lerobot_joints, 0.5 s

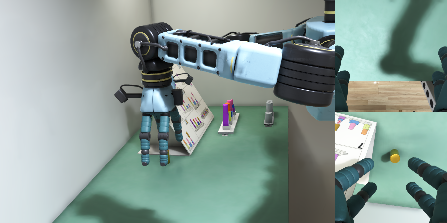R joints 80 20 -73 72 78 -100 -52, 550 -95 159, -2 0 -100, -19 98 1, 40, tips 18 -29 131, 19 28 131, -19 28 131, -19 -28 131. L joints 136 77 -124 105 102 -99 116, 425 395 249, 0 0 -100, 0 -100 0, 112, tips 19 66 131, 19 -66 131, -19 -66 131, -19 66 131. Torso joints 643. Base. Camera 170 1223 582, 27 -92 -29, -96 -25 -8
{"right_j1.pos": 80.2, "right_j2.pos": 20.4, "right_j3.pos": -72.7, "right_j4.pos": 72.0, "right_j5.pos": 77.9, "right_j6.pos": -100.5, "right_j7.pos": -52.0, "right_grip.pos": 36, "right_thumb_x.pos": 18.4, "right_thumb_y.pos": -28.5, "right_thumb_z.pos": 130.9, "right_index_x.pos": 18.6, "right_index_y.pos": 28.1, "right_index_z.pos": 131.1, "right_middle_x.pos": -18.6, "right_middle_y.pos": 28.4, "right_middle_z.pos": 130.8, "right_ring_x.pos": -18.6, "right_ring_y.pos": -28.2, "right_ring_z.pos": 131.1, "left_j1.pos": 135.8, "left_j2.pos": 77.3, "left_j3.pos": -123.6, "left_j4.pos": 104.9, "left_j5.pos": 101.7, "left_j6.pos": -98.5, "left_j7.pos": 115.7, "left_grip.pos": 100, "left_thumb_x.pos": 18.6, "left_thumb_y.pos": 66.1, "left_thumb_z.pos": 131.1, "left_index_x.pos": 18.6, "left_index_y.pos": -66.1, "left_index_z.pos": 131.0, "left_middle_x.pos": -18.6, "left_middle_y.pos": -66.1, "left_middle_z.pos": 131.0, "left_ring_x.pos": -18.6, "left_ring_y.pos": 66.1, "left_ring_z.pos": 131.0, "t1.pos": 642.9, "forward.pos": 0.0, "left.pos": 0.0, "turn_left.pos": 0.0}

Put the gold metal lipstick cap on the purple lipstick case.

{"right_j1.pos": 75.0, "right_j2.pos": 9.5, "right_j3.pos": -77.4, "right_j4.pos": 52.4, "right_j5.pos": 72.3, "right_j6.pos": -88.6, "right_j7.pos": -78.2, "right_grip.pos": 36, "right_thumb_x.pos": 18.4, "right_thumb_y.pos": -28.1, "right_thumb_z.pos": 131.2, "right_index_x.pos": 18.6, "right_index_y.pos": 28.4, "right_index_z.pos": 131.2, "right_middle_x.pos": -18.6, "right_middle_y.pos": 28.5, "right_middle_z.pos": 130.8, "right_ring_x.pos": -18.6, "right_ring_y.pos": -28.5, "right_ring_z.pos": 131.2, "left_j1.pos": 135.8, "left_j2.pos": 77.3, "left_j3.pos": -123.6, "left_j4.pos": 105.0, "left_j5.pos": 101.8, "left_j6.pos": -98.5, "left_j7.pos": 115.7, "left_grip.pos": 100, "left_thumb_x.pos": 18.6, "left_thumb_y.pos": 66.1, "left_thumb_z.pos": 131.1, "left_index_x.pos": 18.6, "left_index_y.pos": -66.1, "left_index_z.pos": 131.0, "left_middle_x.pos": -18.6, "left_middle_y.pos": -66.1, "left_middle_z.pos": 131.0, "left_ring_x.pos": -18.6, "left_ring_y.pos": 66.1, "left_ring_z.pos": 131.0, "t1.pos": 642.9, "forward.pos": 0.0, "left.pos": 0.0, "turn_left.pos": 0.0}
